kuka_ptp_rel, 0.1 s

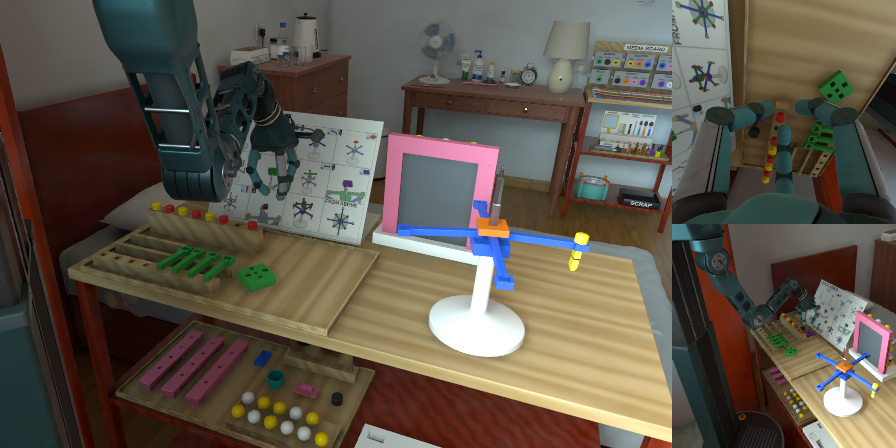R joints -57 18 98 -22 -80 -150, 367 352 945, 3 0 -100, -92 -39 -3, 31, tips 0 -23 152, 21 12 153, -21 12 152. Torso joints 771. Base. Camera 0 -605 1340, 43 80 -42, 89 -46 3

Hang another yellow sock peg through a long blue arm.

PTP_REL {A1 -2.48, A2 0.24, A3 -2.25, A4 0.37, A5 2.06, A6 0.14}
GRIP(30.9)
